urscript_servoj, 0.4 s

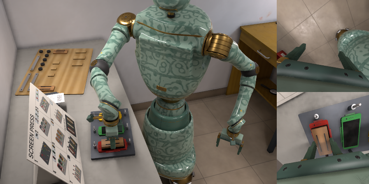R joints 79 2 -66 57 99 -119 141, 591 -28 846, 0 -1 -100, -80 -60 1, 43. L joints -41 27 5 97 43 -55 13, 83 407 527, 1 0 -100, 0 -100 0, 110. Torso joints 265. Base. Camera 1240 459 1744, -69 -38 -61, -48 87 0
servoj([1.3776, 0.0345, -1.1503, 0.9899, 1.7277, -2.0708, 2.4695]) # right
rq_move(155) # right
servoj([-0.7160, 0.4711, 0.0936, 1.7016, 0.7519, -0.9563, 0.2218]) # left
rq_move(0) # left
set_torso([0.265])
set_base([0.000, 0.000, 0.0000])

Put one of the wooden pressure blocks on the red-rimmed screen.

servoj([1.3678, 0.0406, -1.1490, 0.9927, 1.7156, -2.0563, 2.4591]) # right
rq_move(164) # right
set_base([0.000, 0.000, 0.0005])
